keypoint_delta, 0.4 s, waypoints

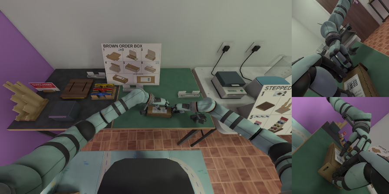R 177 580 304, -36 93 10, -89 -38 25, 0, tips 12 35 104, 18 42 105, 3 38 104. L 113 550 317, 36 93 3, -93 36 -7, 28, tips 11 -11 106, 18 -52 105, 3 -52 105. Base. Head 0 45. Camera 1340, 0 81 59, 100 0 0

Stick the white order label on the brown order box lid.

R514474494495500501495499500t501504499i500497499m500502501 L502490490542486506495499505t503475497i500500500m500500500 B500500500
